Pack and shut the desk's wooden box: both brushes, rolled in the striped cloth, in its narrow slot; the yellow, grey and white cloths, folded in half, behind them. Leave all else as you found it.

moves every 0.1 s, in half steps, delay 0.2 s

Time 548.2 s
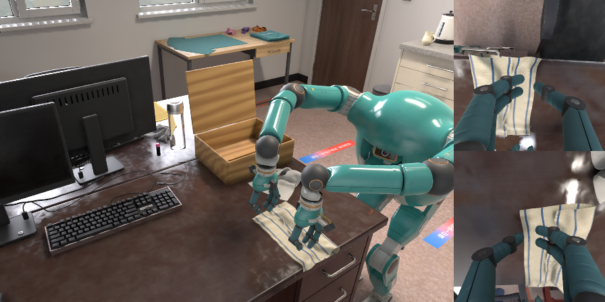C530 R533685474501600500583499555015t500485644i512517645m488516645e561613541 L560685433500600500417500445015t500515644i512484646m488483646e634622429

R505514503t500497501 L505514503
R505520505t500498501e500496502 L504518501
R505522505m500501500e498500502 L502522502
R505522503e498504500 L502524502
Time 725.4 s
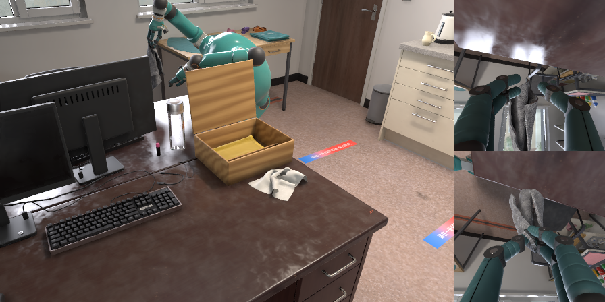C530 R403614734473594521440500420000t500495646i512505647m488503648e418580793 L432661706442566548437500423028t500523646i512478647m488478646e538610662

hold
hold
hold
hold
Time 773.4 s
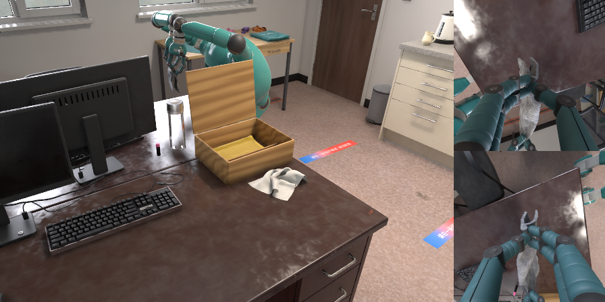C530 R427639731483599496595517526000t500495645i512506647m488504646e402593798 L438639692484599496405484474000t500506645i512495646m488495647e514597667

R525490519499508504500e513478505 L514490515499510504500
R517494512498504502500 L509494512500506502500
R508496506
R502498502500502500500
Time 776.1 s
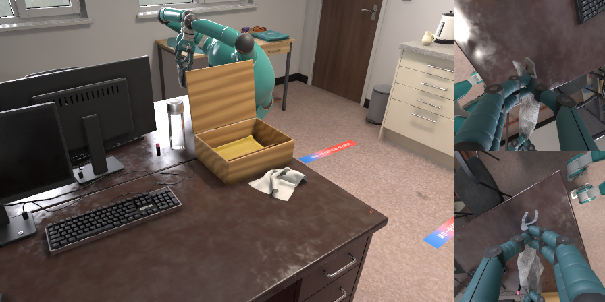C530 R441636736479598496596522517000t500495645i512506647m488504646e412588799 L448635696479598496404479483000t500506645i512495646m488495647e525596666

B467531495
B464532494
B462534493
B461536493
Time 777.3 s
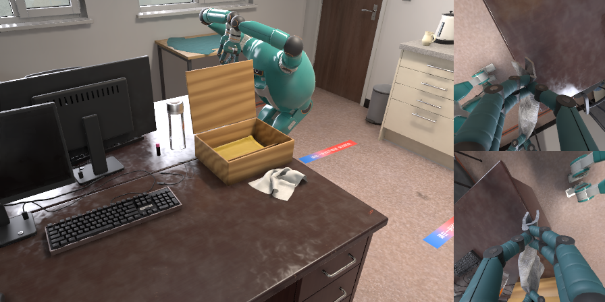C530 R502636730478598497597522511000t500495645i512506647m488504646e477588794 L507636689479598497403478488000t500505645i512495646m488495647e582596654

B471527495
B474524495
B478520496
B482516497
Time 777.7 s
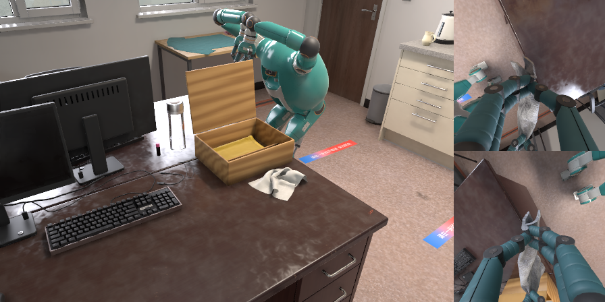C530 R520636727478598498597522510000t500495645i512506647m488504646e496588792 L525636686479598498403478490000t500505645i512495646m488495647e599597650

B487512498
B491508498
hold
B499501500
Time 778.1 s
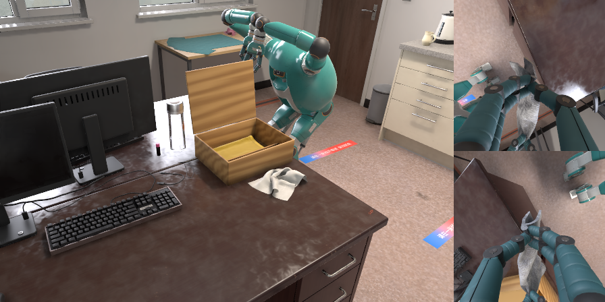C530 R531636725478598498597522509000t500495645i512506647m488504646e507588790 L535635684478598498403478491000t500505645i512495646m488495647e609597647

B500503499
B499507498
B497510497
B496512495
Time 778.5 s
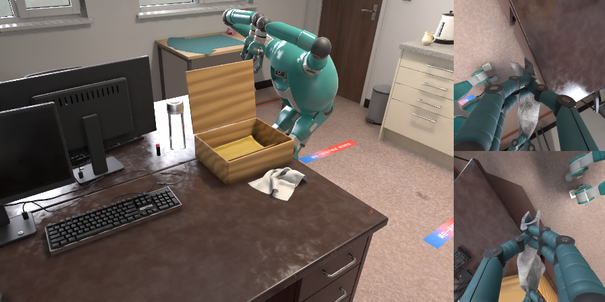C530 R531636725479598498597522508000t500495645i512506647m488504646e509588790 L535636684479598498403479491000t500505645i512495646m488495647e610597647

B496515494
B495518494
B494520493
B494523492
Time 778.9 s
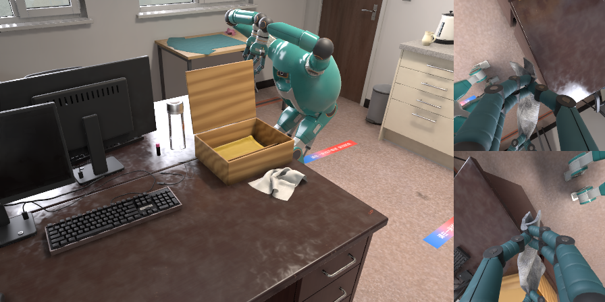C530 R535636722478598498597522507000t500495645i512506647m488504646e513588787 L538635682479598498403479493000t500505645i512495646m488495647e611596643

B494525491
B493527490
B493529489
B492531488
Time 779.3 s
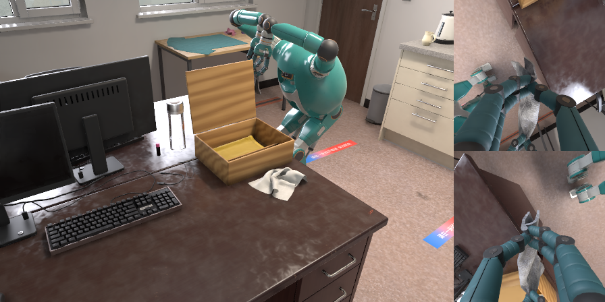C530 R540636716478598499598522505000t500495645i512506647m488504646e520588782 L543635676479598499402479495000t500505645i512495646m488495647e615596636

B492533488
B491534488
B491536487
B491537486
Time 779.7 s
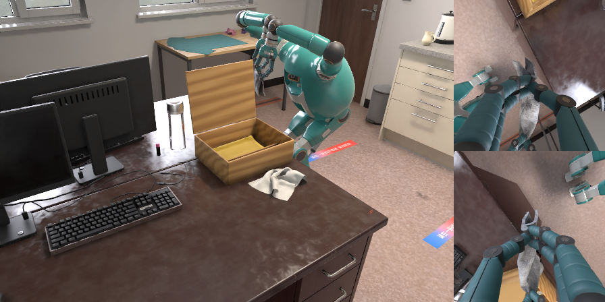C530 R547636709478598500598522501000t500495645i512506647m488504646e529588776 L548635668479598500402479498000t500505645i512495646m488495647e619596625

B491537486
B490538486
B490539486
B490539486
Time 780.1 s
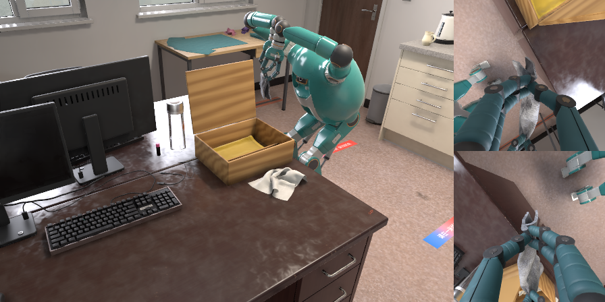C530 R556636699478598501598522497000t500495645i512506647m488504646e540588767 L555636658479598501402479502000t500505645i512495646m488495647e624596613

B490539486
B490539486
B490539486
B491538486
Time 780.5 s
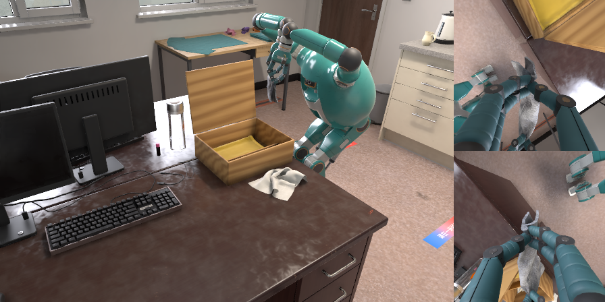C530 R564636689478598502597522493000t500495645i512506647m488504646e552588757 L562636648479598502403479507000t500505645i512495646m488495647e629596600

B491537486
B491536486
B491535487
B491534488
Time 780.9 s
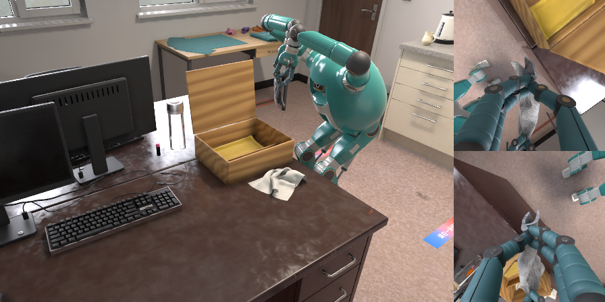C530 R572636678479598502597522489000t500495645i512506647m488504646e562588747 L568636638479598502403478511000t500505645i512495646m488495647e633596586

B492532488
B492530489
B493529490
B493527491
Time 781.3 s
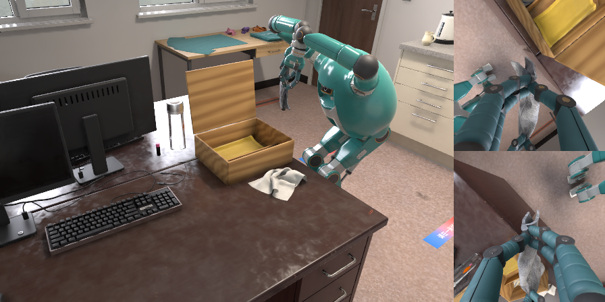C530 R579636668479598503596522485000t500495645i512506647m488504646e572588737 L573636628479598503403478515000t500505645i512496646m488495647e636596574

B494524491
B494521492
B495519493
B496517494
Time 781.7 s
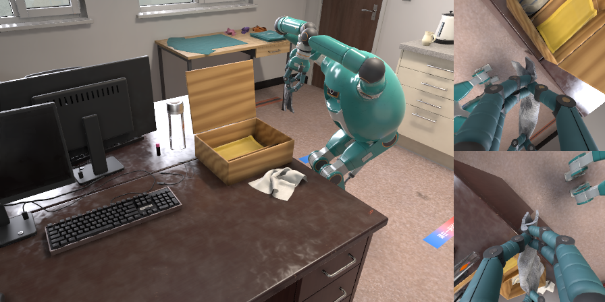C530 R583636660479598504596522482000t500495645i512506647m488504646e579588730 L576636620479598504404478518000t500505645i512496646m488495647e638596565

B497514495
B497511496
B497508497
B498505498
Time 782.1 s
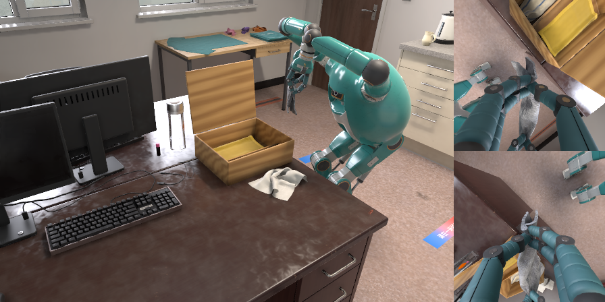C530 R586636655479598504596522480000t500495645i512506647m488504646e583588725 L579636615479598504404478519000t500505645i512496646m488495647e639596559

hold
B501502499
B501504498
B502508496
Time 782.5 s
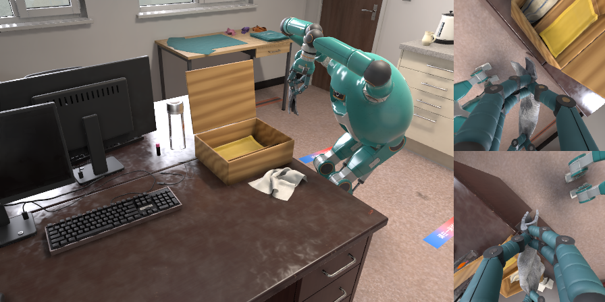C530 R588636654479598505595522480000t500495645i512506647m488504646e585588723 L580635614479598505404478520000t500505645i512496646m488495647e639597557

B503512494
B504515492
B505518490
B507521489
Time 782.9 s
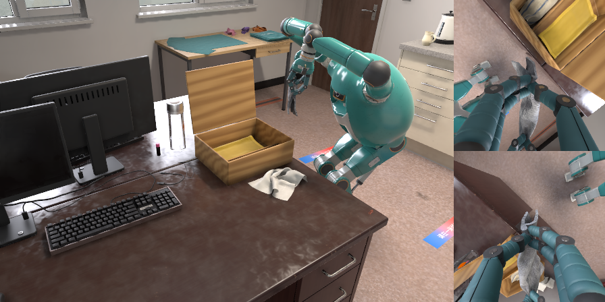C530 R587636652479598505595522478000t500495645i512506647m488504646e585588721 L578635612479598505405478521000t500505645i512496646m488495647e638596554

B507524488
B508527486
B509530485
B509532484
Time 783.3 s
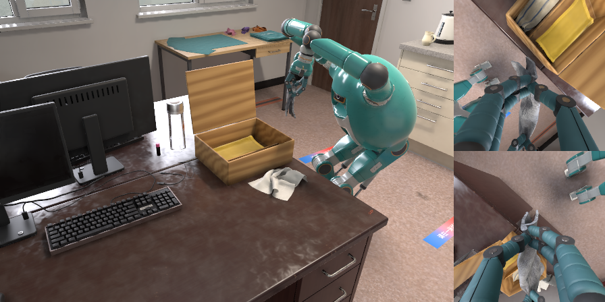C530 R585636646479598505594522475000t500495645i512506647m488504646e585588715 L575636606479598505405479524000t500505645i512496646m488495647e632596546

B510533483
B511534482
B511536481
B511537480
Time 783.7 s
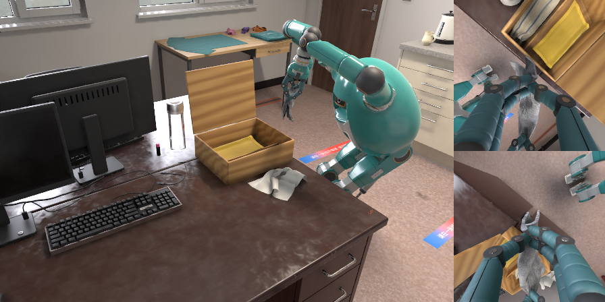C530 R582636636479598506593522471000t500495645i512506647m488504646e585588705 L570636597479598506407478529000t500505645i512496646m488495647e624596535

B511538480
B511538480
B511538480
B511538481
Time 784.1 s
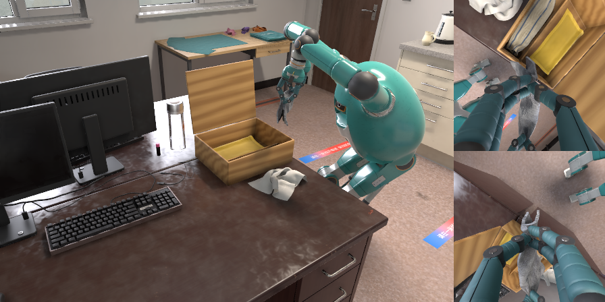C530 R578636626480598508591522465000t500495645i512506647m488504646e585588694 L563636587480598508409479534000t500505645i512496646m488495647e614596522

B511537481
B511536481
B511534482
B510533483
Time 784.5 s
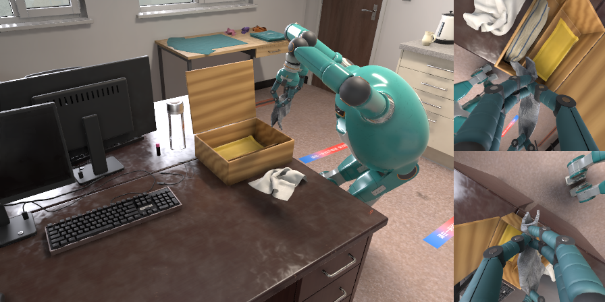C530 R573636615480598509589522460000t500495645i512506647m488504646e584588683 L556636577480598509411478540000t500505645i512496646m488495647e603596509

B509531484
B508528486
B507525487
B507523488
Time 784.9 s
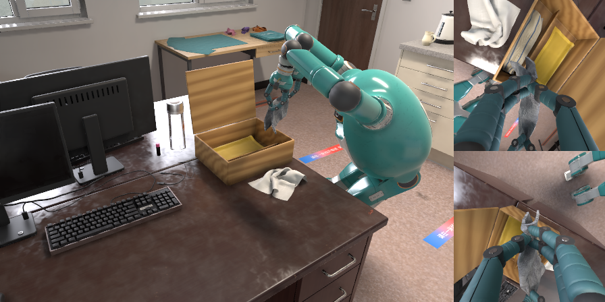C530 R567636606481598510587522455000t500495645i512506647m488504646e583588673 L549636569481598510413479545000t500505645i512496646m488495647e592596498

B506520489
B505517491
B504513493
B503510495
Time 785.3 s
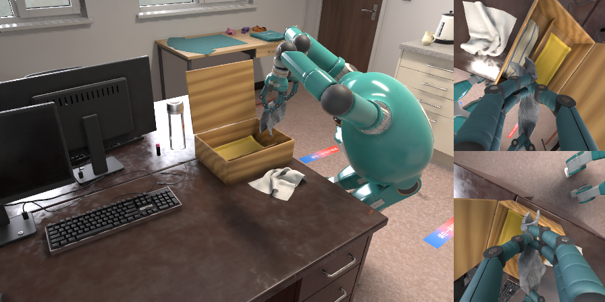C530 R564636599481598511585522452000t500495645i512506647m488504646e582588666 L544636564481598511415479548000t500505645i512496646m488495647e584596491

B502507497
hold
hold
hold
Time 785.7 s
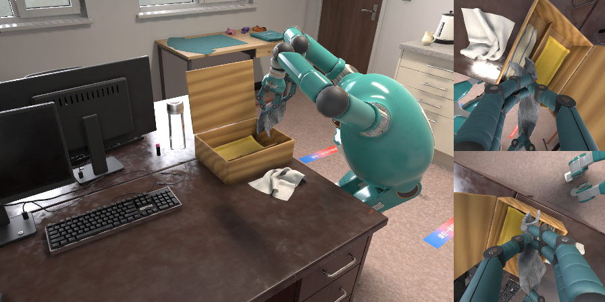C530 R562636597481598511584522450000t500495645i512506647m488504646e581588663 L541636561482598511416479549000t500505645i512496646m488495647e580597488

hold
hold
hold
hold
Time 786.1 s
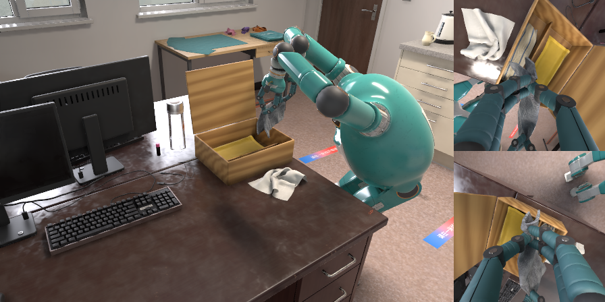C530 R562636597481598511584522450000t500495645i512506647m488504646e581588663 L542635562481598511416478549000t500505645i512496646m488495647e580597488

hold
hold
hold
hold
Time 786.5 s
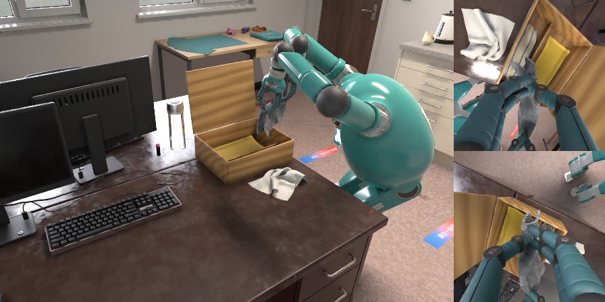C530 R562636597481598511584522450000t500495645i512506647m488504646e581588663 L541636561481598511416478549000t500505645i512496646m488495647e580597488

hold
hold
hold
hold
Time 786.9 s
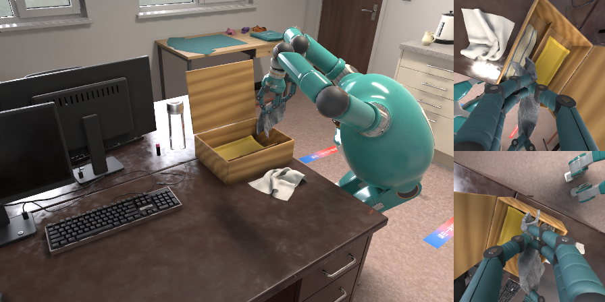C530 R562636597481598511584522450000t500495645i512506647m488504646e581588663 L541636561481598511416478549000t500505645i512496646m488495647e580597488

hold
hold
R494500493500504500500 L489500498500502500500
R487500487500506498500 L474500496498506500500
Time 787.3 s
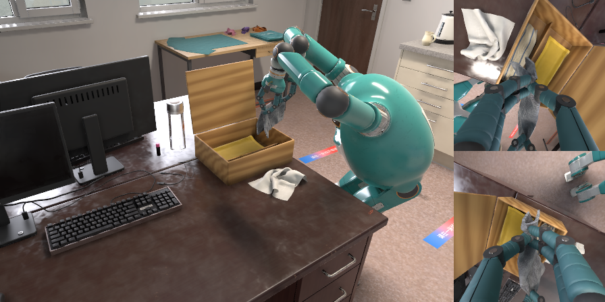C530 R562636597481598511584522450000t500495645i512506647m488504646e581588663 L541636561481598511416478549000t500505645i512496646m488495647e580597488

R477500479500510498500 L457502493498512498500
R469502472500516498500 L447502494498516498500
R462502468500520498500 L437502492498518500500
R460502468500520498500 L432502491496520501500
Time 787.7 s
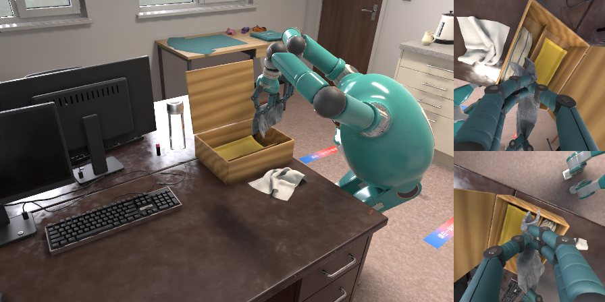C530 R558636593483598512581520445000t500495645i512506647m488504646e580588660 L535636560483598511419480555000t500505645i512496646m488495647e578597489

R462504470499522496500 L435502492496522501500
R463504474499522496500 L439504495496522501500
R468504478500522498500 L448506497496520499500e480500529
R474504483498522498500 L455506500496520499500
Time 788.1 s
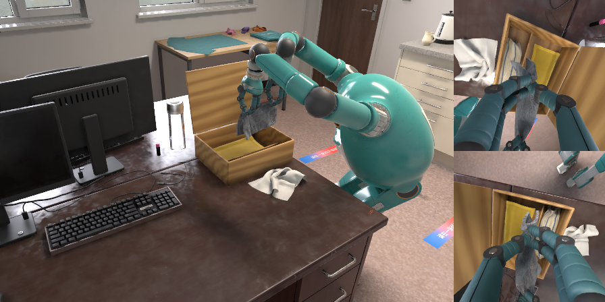C530 R550637586489598514572518433000t500495645i512506647m488504646e578590649 L521636559485598511428481567000t500505645i512496646m488495647e573599494

R479504488498522498500 L464504504496522501500
R484506491500522498500 L471508507496522501500
R489512496502516498500e500504484 L480514511497516503500
R494520501502510498500e498504492 L489522513499508504500
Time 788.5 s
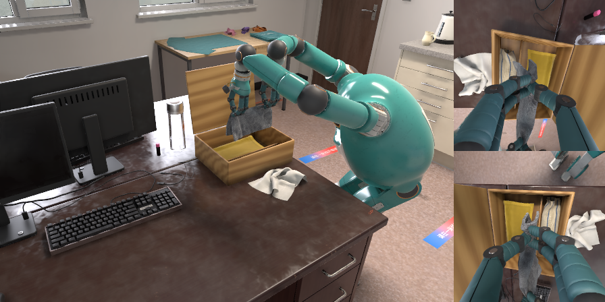C530 R544638583493599514560516421000t500495645i512506647m488504646e578593642 L511637559488599511440484579000t500505645i512496646m488495647e569600500

R494536508504504499500e492514502 L493538514
R492552512504502499500e485522507 L492552512501500504500
R491560512504500499500e484526510 L492560510499500506500
R492560512504500499500e485524505 L494560508499500506500
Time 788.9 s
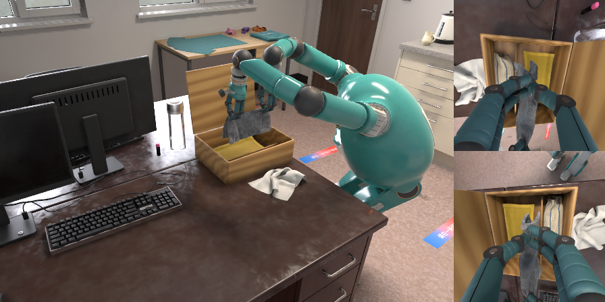C530 R543644584496598517555517418000t500495645i512506647m488504646e577595640 L509644562487599510445484582000t500505645i512496646m488495647e567602503

R495558507504500499500 L497556505501500504500
R497552505504500499500 L499552504503498503500
R498548502 L498546502
R498540502502502500500 L498540502500500502500
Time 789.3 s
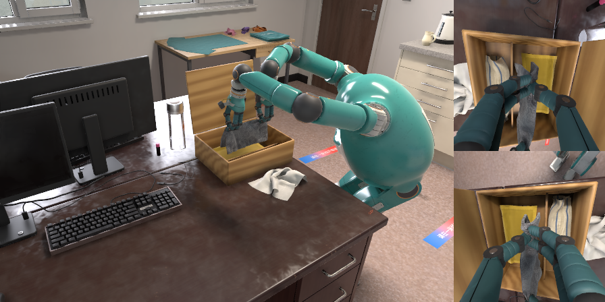C530 R541657586497598520555519418000t500495645i512506647m488504646e574600641 L507657563483598511446482582000t500505645i512496646m488495647e565607501

R500530502 L498530502
R500520500 L500520500500500502500
R500510500 L500508500
hold
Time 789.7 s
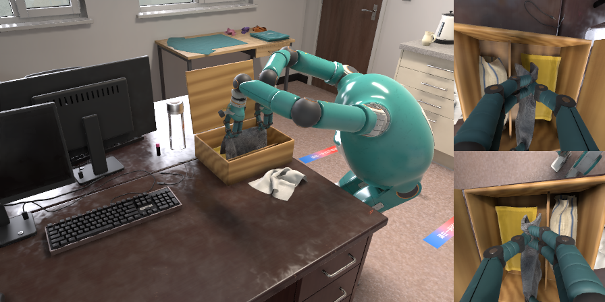C530 R541665586497598522554520418000t500495645i512506647m488504646e572605642 L507665564481598511446480582000t500505645i512496646m488495647e565610499

hold
hold
hold
hold
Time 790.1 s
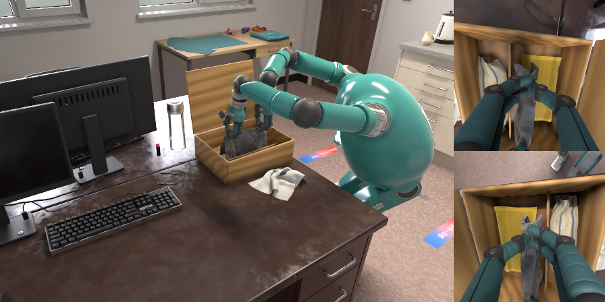C530 R541666586497598522554520418000t500495645i512506647m488504646e572606642 L507666564481597511446480582000t500505645i512496646m488495647e565611499

hold
hold
hold
hold
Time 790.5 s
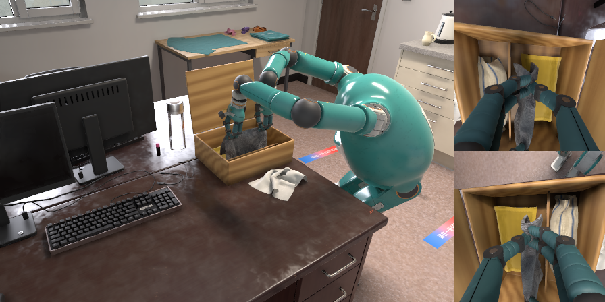C530 R541666586497598521554520418000t500495645i512506647m488504646e572606642 L507666564481598511446480582000t500505645i512496646m488495647e565611499

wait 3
R503502493 L505502495
R508504488 L508504488
R512506483500498502500 L511508483502500498500
R512510483498498502500 L510512481
R509518488499500504500e501500496 L507518486503502497500
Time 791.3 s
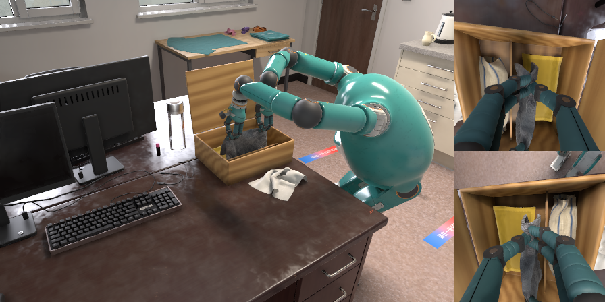C530 R542666585497598522554520418000t500495645i512506647m488504646e572606641 L508666563481598511446480582000t500505645i512496646m488495647e566611498

R505524495499500504500e500500498 L505522493505502497500
R498524502503498505500 L498524502506500501500
R492522510505500505500 L492522510507500503500
R488520519508500506500 L488518519507500505500
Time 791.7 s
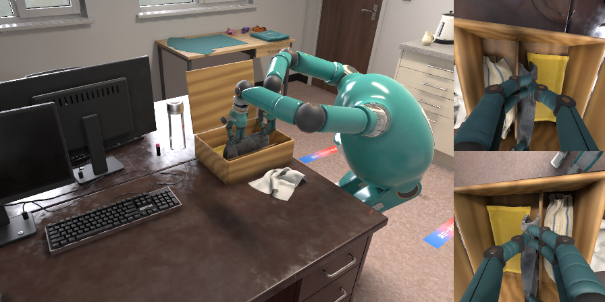C530 R544670582494598521554521419000t500495645i512506647m488504646e572606639 L510670560483598514446479581000t500505645i512496646m488495647e567613494

R483516526508500506500 L483516526508500506500
R481514527508500506500 L483514526510500506500
R483514524509500504500 L483514524510500506500
R485514524509500504500 L484516522508500506500
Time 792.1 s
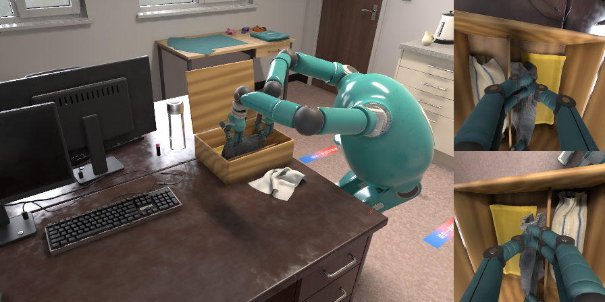C530 R541674586489596526553527420000t500495645i512506647m488504646e571607640 L507674564480596519447473580000t500505645i512496646m488495647e566615495

R485516524508500506500 L484516522508500506500
R485518524508500506500 L485518524510500506500
R484518522507500505500 L484518522509500504500
R484516522507500505500 L486518522507500505500e494504510
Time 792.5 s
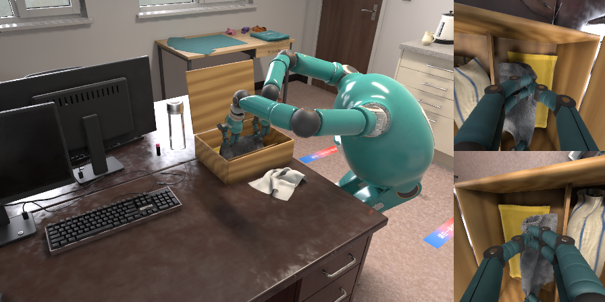C530 R537677592486594532552535422000t500495645i512506647m488504646e571609641 L503677569476594525448465578000t500505645i512496646m488495647e564618496

R484516522507500505500e500500502 L487518523507502505500
R486516522507500505500 L485516524507502505500
R486516520507500505500 L484514520507500505500
R488518519507500505500 L488516519505500505500
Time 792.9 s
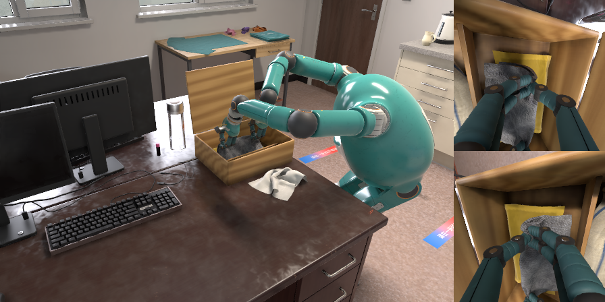C530 R534681597483591537551541424000t500495645i512506647m488504646e570610642 L500681574473591531450459576000t500505645i512496646m488495647e563620498

R489514517505500505500 L489514517505500505500
R492510512 L492510512
R494506508502500502500 L495506507502500502500
R497504505 L497504505
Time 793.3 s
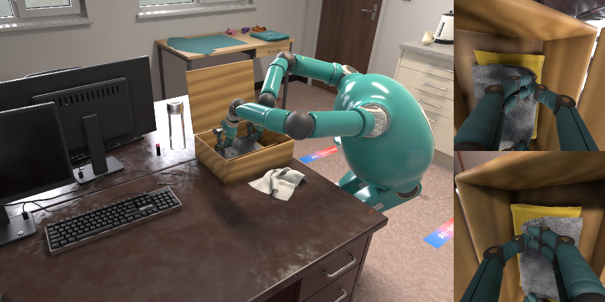C530 R531685601479589541549546426000t500495645i512506647m488504646e570611642 L497685579470589535451454574000t500505645i512496646m488495647e561622500

hold
hold
hold
R498500500 L500502500
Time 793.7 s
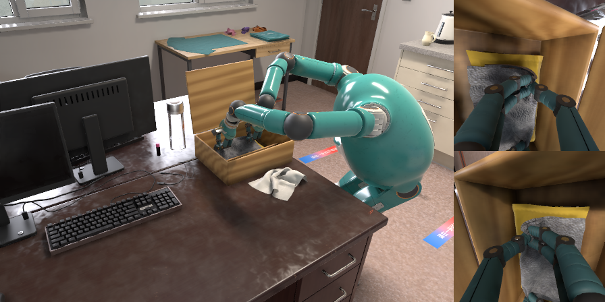C530 R530686602479588542549547427000t500495645i512506647m488504646e569612643 L496685580469588536452453574000t500505645i512496646m488495647e561623501

R497504505 L497504503
R495506507502500502500 L495506507502500502500
R495506507 L494506510
R495506507 L494506508
R494506510 L495506507
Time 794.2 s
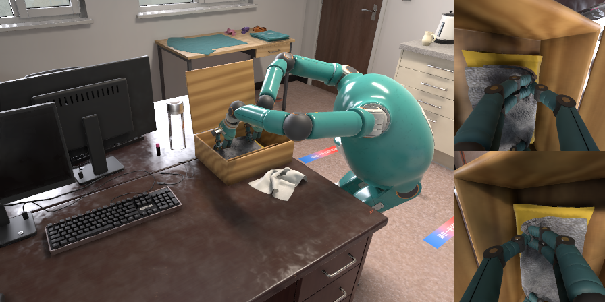C530 R529686603478588543549548427000t500495645i512506647m488504646e569612643 L496687581469588537452452573000t500505645i512496646m488495647e560624502

R494506508502500502500 L495506507502500502500
R495506507 L495506507
R497506507 L495506507
R497504505 L497504507
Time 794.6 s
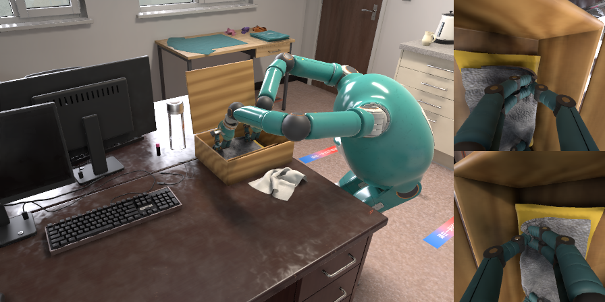C530 R528688605478587544548549428000t500495645i512506647m488504646e569613644 L494688583468587538452451573000t500505645i512496646m488495647e559625503

L498502502
hold
hold
L502500498
R502500498t500514492i500488494m500489494 Lt500486493i500510495m500512495
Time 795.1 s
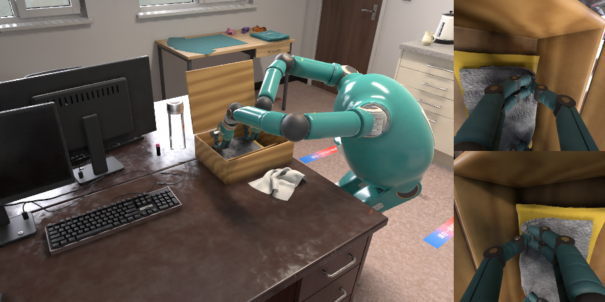C530 R528688606478587544548549428000t500495645i512506647m488504646e569613644 L494689584468587538452451573000t500505645i512496646m488495647e559625504

R503500495t500501497i500499498m500500498 L501498496t500499497i500500498m500501497
R503498495t500496500i500502500m500503500 L503498495t500503500i500497500m500498499
R503498495t500486501i500512501m500513501 L503498495t500514501i500487501m500487500
Rt500484501i500514500m500515500 L503500497t500516501i500485501m500485501
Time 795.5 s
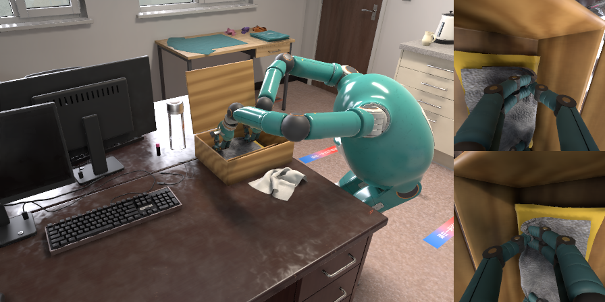C530 R528688605478587544548549428000t500494644i512506646m488505646e569613644 L494688583468587538452451573000t500506644i512495646m488494646e559625503

R502500498t500489500i500511500m500511500 Lt500512501i500489501m500489501
Rt500496500i500504500m500505500 Lt500504500i500496500m500496500
Rt500501500m500501500 Lt500499500
Lm500501500
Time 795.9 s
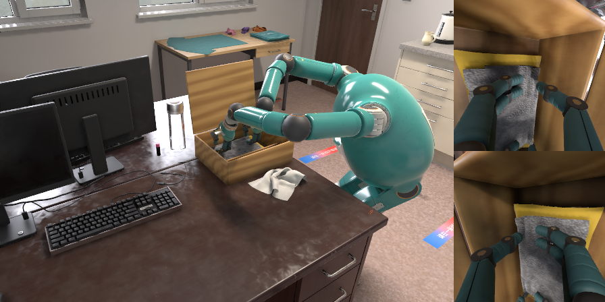C530 R529688605478587544548549428022t500480645i512518646m488518646e569613643 L495688582468587538452451573022t500520646i512482647m488481647e559625503

Rt500501500m500499500
hold
R500498500t500499500m500500501 L500498500
R502494500 L500494498
R504486499t500498500i500501500m500501500 L499486496t500502500i500499500m500498500
R505476497t500499500 L501476494
R507468494498500498500t500499500m500501500 L502468491498500498500
